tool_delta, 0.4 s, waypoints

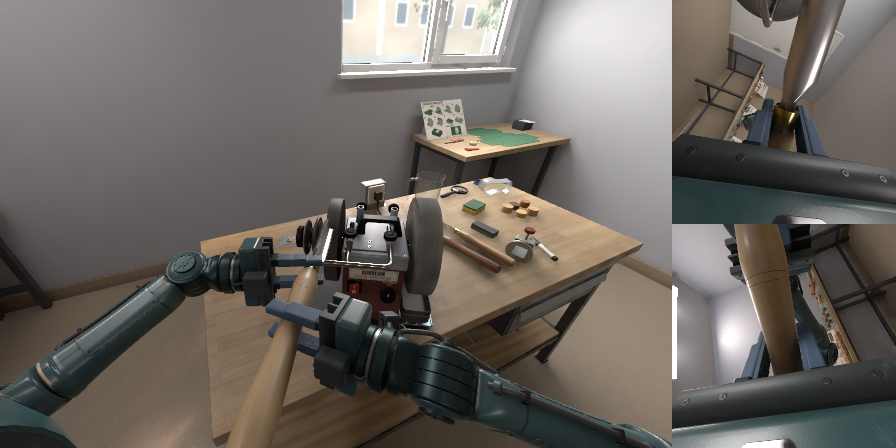R -77 308 246, -91 4 41, -2 99 -14, 31. L -34 326 363, 100 2 6, 0 -98 18, 26. Base. Head 16 32. Camera 638, 0 54 84, 100 0 0

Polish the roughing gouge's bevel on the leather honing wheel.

R500483500501500497469 L496515500500500499474 B500500500
